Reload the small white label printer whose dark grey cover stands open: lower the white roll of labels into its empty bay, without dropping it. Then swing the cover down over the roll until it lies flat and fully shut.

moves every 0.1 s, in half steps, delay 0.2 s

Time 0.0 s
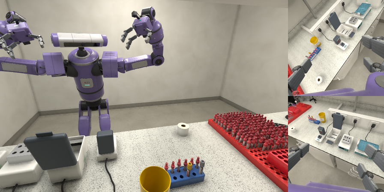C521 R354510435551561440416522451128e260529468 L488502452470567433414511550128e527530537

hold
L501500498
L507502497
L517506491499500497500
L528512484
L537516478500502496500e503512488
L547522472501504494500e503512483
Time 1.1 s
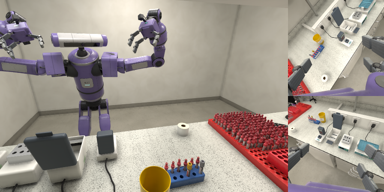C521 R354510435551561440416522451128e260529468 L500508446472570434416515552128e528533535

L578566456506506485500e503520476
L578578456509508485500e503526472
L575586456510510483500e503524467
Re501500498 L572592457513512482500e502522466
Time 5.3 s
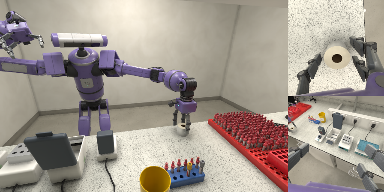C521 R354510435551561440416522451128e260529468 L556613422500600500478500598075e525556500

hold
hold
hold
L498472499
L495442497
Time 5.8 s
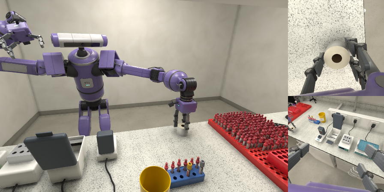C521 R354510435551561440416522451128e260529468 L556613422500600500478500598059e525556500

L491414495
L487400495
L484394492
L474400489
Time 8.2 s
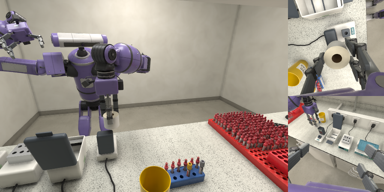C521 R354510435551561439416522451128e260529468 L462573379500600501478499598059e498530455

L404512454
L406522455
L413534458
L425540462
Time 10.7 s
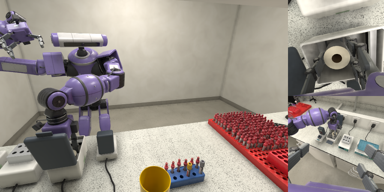C521 R354510435551561440416522451128e260529468 L423608361500600500478500598059e462547435

hold
hold
hold
hold
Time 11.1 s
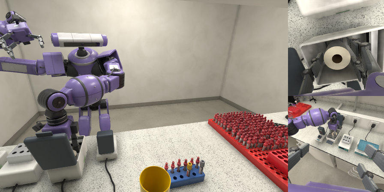C521 R354510435551561440416522451128e260529468 L423609361500600500478500598070e462547435

hold
L500474500
L500446500
L500426500497500498500
L497420501494500499507
L496418500483500497500
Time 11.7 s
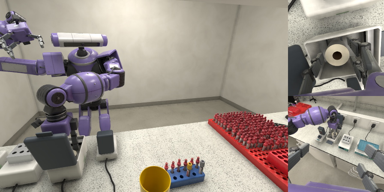C521 R354510435551561440416522451128e260529468 L423603360500600500478500598070e462544435

L497422498474500494513
L495426497467500492500
L493426496465500493520
L493426496466500494500
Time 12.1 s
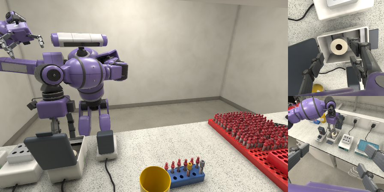C521 R354510435551561440416522451128e260529468 L423586360503599488478513597070e468535437

L494428494467500492507
L497434489467500492500
L498442480466500494500
L502458466465500493500
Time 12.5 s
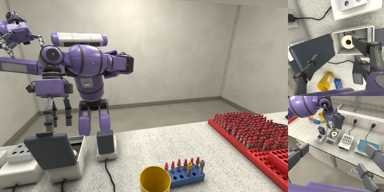C521 R354510435551561440416522451128e260529468 L421570359509592462480539590096e475528441

L504476454466500491500
L507498441469500493500
L508514435473500495500
L508530440481500496500
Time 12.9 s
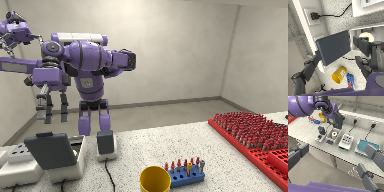C521 R354510435551561440416522451128e260529468 L422560353514579440483562577096e477525442

L508540451490502497500
L508540463
L506532474497500501500
L503520488
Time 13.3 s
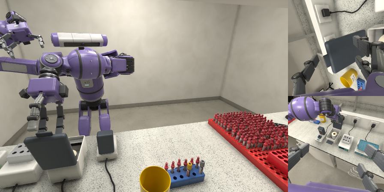C521 R354510435551561440416522451128e260529468 L423565340516569429485572567096e475530441

L502508497
hold
hold
L496496514498500499483
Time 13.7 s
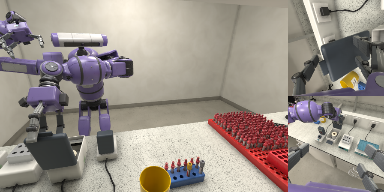C521 R354510435551561440416522451128e260529468 L424570336516568429485573566096e474533440

L494492529497500498465
L491484546494500499500
L488478558491500499460
L484480570488500497460
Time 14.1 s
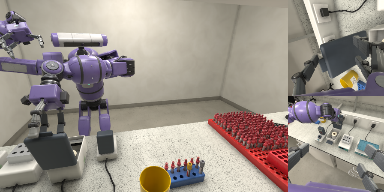C521 R354510435551561440416522451128e260529468 L423568341516567427486575565096e476532441

L483492579489500496460
L481506582492500498469
L483512579496500500500
L485518572498500499500
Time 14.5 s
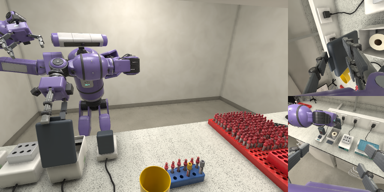C521 R354510435551561440416522451128e260529468 L420564357518559421488581557038e483531444

L484524570
L485538563
L487550557e501518498
L490560548502498501497e498524496
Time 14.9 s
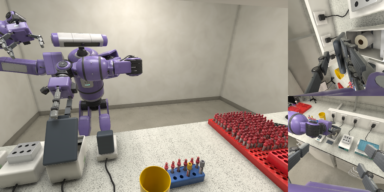C521 R354510435551561440416522451128e260529468 L416568372517557420488582556037e486532446

L491560539
L493558531500500500500
L494556526
L495548520
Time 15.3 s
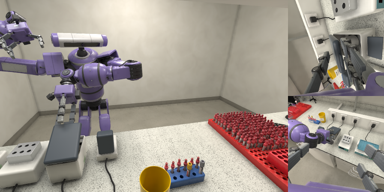C521 R354510435551561440416522451128e260529468 L414581382518557420487582556034e486538446

L496540514
L498534511
L500528507
L500522504
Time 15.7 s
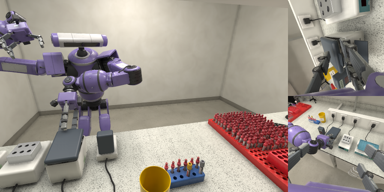C521 R354510435551561440416522451128e260529468 L413591386518557420487582556034e485544445

L499522502
L499520502
L500518500
hold
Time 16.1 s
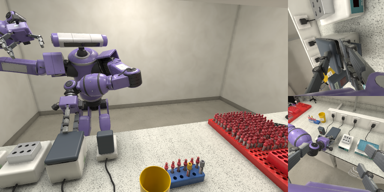C521 R354510435551561440416522451128e260529468 L413596387518557420487582556034e485548445

L500510500
hold
hold
hold
